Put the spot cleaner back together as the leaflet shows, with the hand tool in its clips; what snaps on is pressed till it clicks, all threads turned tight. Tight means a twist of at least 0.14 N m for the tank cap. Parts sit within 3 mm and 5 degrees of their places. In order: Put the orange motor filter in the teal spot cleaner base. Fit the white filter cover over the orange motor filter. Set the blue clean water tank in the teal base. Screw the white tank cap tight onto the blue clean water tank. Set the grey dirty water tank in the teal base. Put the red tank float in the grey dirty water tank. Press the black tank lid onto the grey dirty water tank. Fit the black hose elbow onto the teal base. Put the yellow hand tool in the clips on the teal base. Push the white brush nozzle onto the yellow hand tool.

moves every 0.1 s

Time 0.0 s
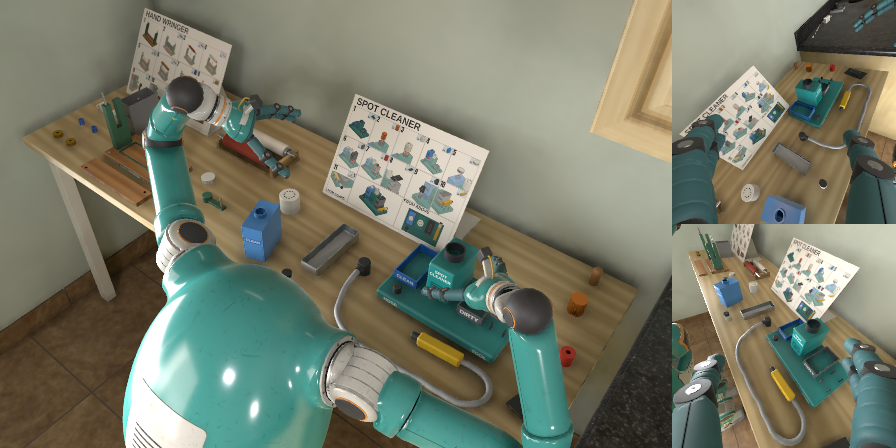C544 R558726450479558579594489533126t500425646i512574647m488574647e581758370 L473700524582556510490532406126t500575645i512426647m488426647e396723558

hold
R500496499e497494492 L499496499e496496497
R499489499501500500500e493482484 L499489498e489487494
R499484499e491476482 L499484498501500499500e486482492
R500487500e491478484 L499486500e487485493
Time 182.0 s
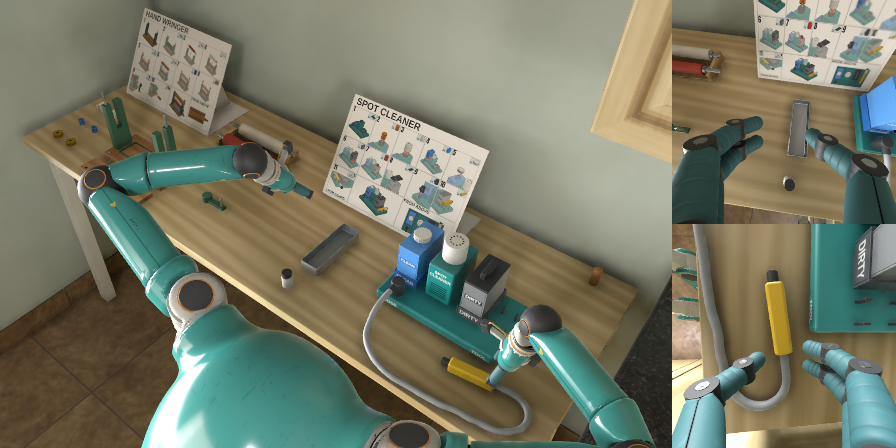C544 R582785440487596524556487582041t500471646i512528647m488528646e604721352 L475744537536578552583499444045t500532645i512469647m488469646e381706494

R502500499
hold
hold
R496514503500500501500e501503505
R493526506e502508510
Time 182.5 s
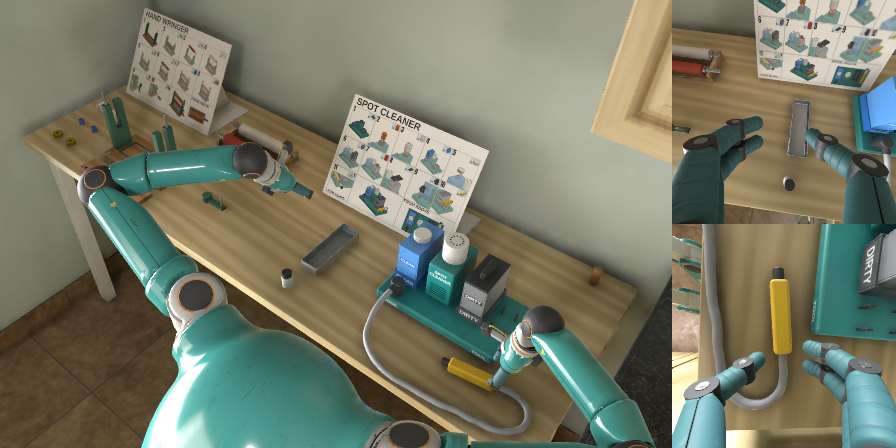C544 R582786440487596524551486585041t500471646i512528647m488528646e604722353 L475744537536578552583499444045t500532645i512469647m488469646e381706494

R494528506
R496524504
R498514502
hold
hold
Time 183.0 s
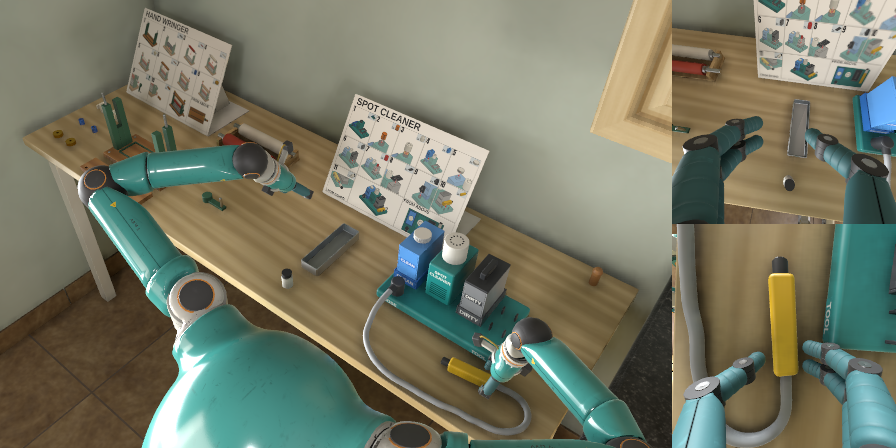C544 R580797442486596524551486585041t500471646i512528647m488528646e605726357 L475744537536578552583499444045t500532645i512469647m488469646e381706494

hold
Rt500505500i500495500m500496500
hold
Rt500505500i500495500m500496500
Rt500505500i500495500m500496500
Rt500505500i500495500m500496500
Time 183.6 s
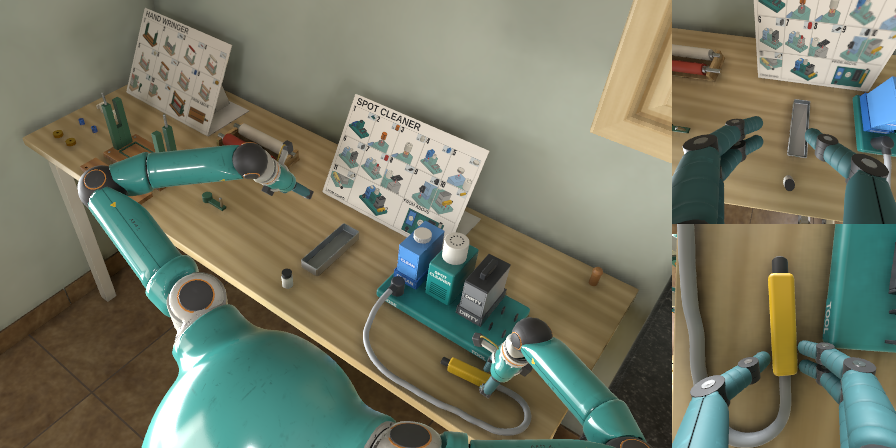C544 R580797442486596524551486585029t500477646i512523647m488523646e605726357 L475744537536578552583499444045t500532645i512469647m488469646e381706494

Rt500505500i500495500m500496500
Rt500501500i500499500m500496500
Rm500496501
Rt500508497i500494498m500496499
Rt500522491i500483494m500486495
Rt500533482i500474489m500477489
Rt500534481i500472488m500474488
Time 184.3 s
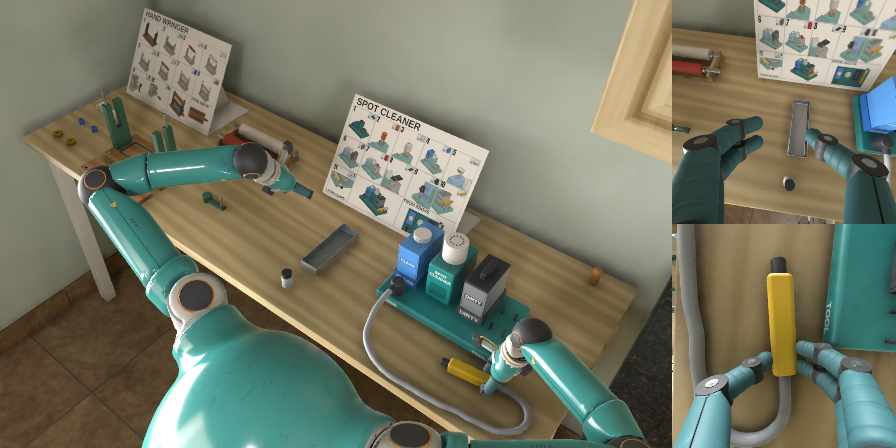C544 R580797442486596524551486585022t500481645i512520646m488520646e605726356 L475744537536578552583499444045t500532645i512469647m488469646e381706494

R500494500500504500500t500534481
R500484500500511500500i500472488
R499474500500517500500t500533482
R498467500500522500500
R498468501500526500500
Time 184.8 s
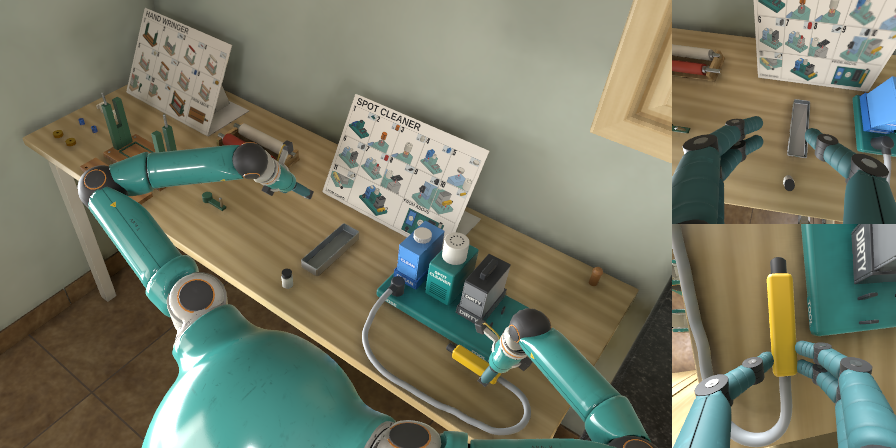C544 R580789442491596526567487573021t500481645i512520646m488520646e604722355 L475744537536578552583499444045t500532645i512469647m488469646e381706494

R499473501500526500500
R498479501500526501500
R497485500500526501500e499492505
R496490501500527500500e499491510
R496494502500527500500
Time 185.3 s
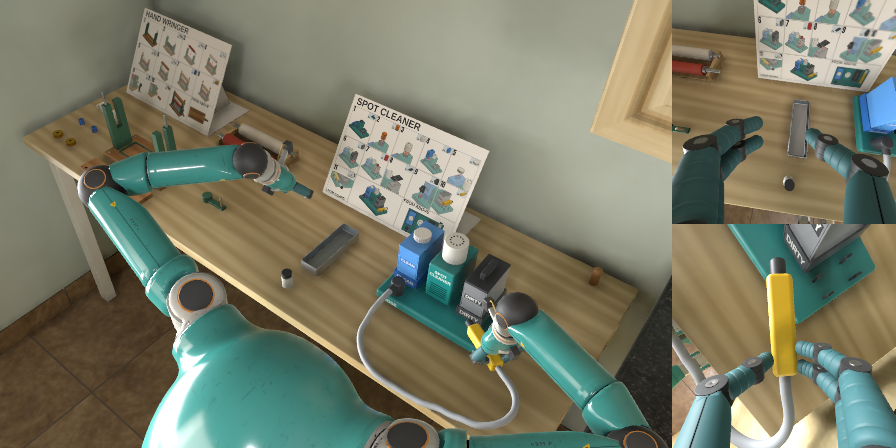C544 R579777442505596527595487528021t500481645i512520646m488520646e604716357 L475743537536578552583499444045t500532645i512469647m488469646e381706494

R496497501499527501500
R496497501500527501500
R496497502500527500500
R496498502500526500500
R497498503500526500500
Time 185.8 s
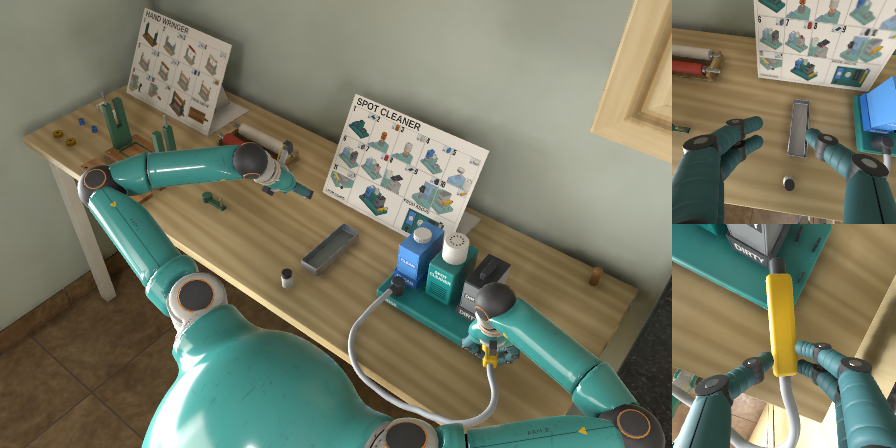C544 R577775443517596521597488478021t500481645i512520646m488520646e604716365 L475744537536578552583499444045t500532645i512469647m488469646e381706494

R498498504500527500500
R501501512500526501500
R506505526501524501500e496503531
R512509537501517500500e494505535
R515511542500508499500
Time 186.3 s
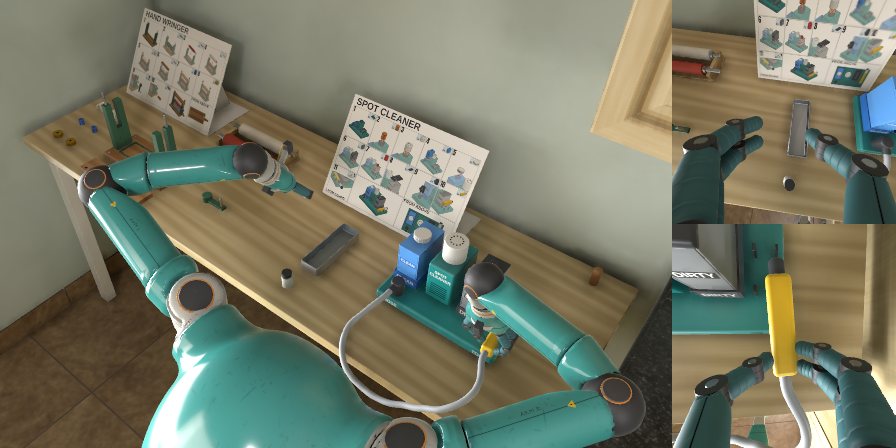C544 R579777453523597512579489439021t500481645i512520646m488520646e602718381 L475744537535578552583499444045t500532645i512469647m488469646e381706494

R515511540
R513509532m500473488
R509506520
R503502508
hold
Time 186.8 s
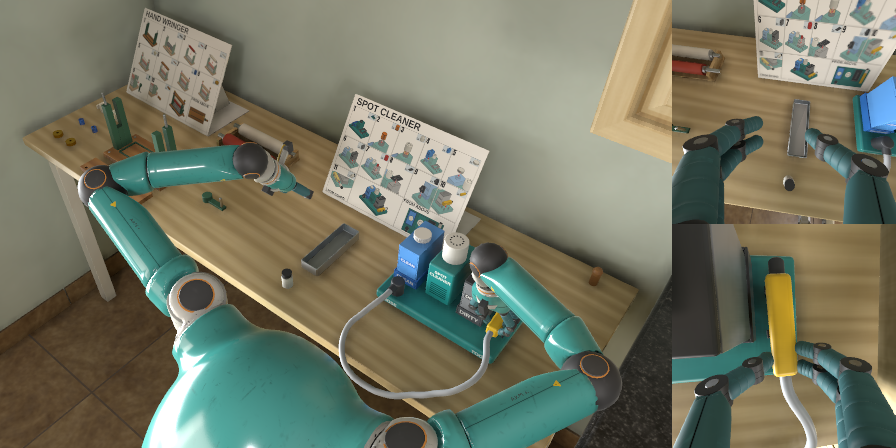C544 R585782467523597511578488438021t500481645i512520646m488520646e599722392 L475744537536578552583499444045t500532645i512469647m488469646e381706494

R500499500501501500500
hold
R500501500
R500503500500503500500
R499505501
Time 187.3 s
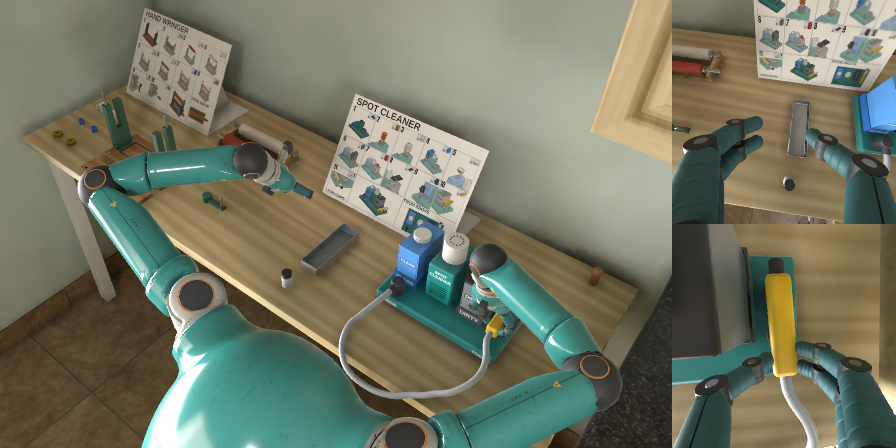C544 R585782467524597511577489437021t500481645i512520646m488520646e599722392 L475744537536578552583499444045t500532645i512469647m488469646e381706494

R499505501500503500500
R500505500
R500505500
R499505500500501499500
R499505500
